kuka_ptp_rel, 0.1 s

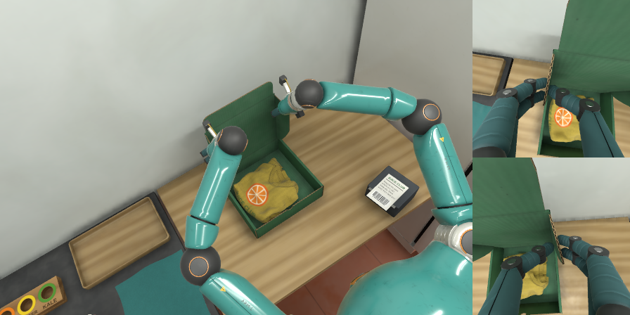R joints 139 55 -80 76 -97 84 -34, 685 -122 289, 58 -2 -81, -5 -100 -1, 6, tips 0 -4 143, 12 16 146, -12 21 146. L joints 134 53 -70 76 -104 90 -34, 686 127 288, 58 5 -81, 8 -100 0, 0, tips 0 2 142, 12 -12 145, -12 -15 145. Torso joints 365. Base. Camera 53 297 1189, 52 -19 -83, -53 -83 -15

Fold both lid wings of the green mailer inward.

R: GRIP(0.0)
R: SET_thumb({thumb_x 0.0, thumb_y 1.4, thumb_z -0.5})
R: SET_index({index_x 0.0, index_y -1.4, index_z -0.1})
R: SET_middle({middle_x 0.0, middle_y -1.2, middle_z -0.3})
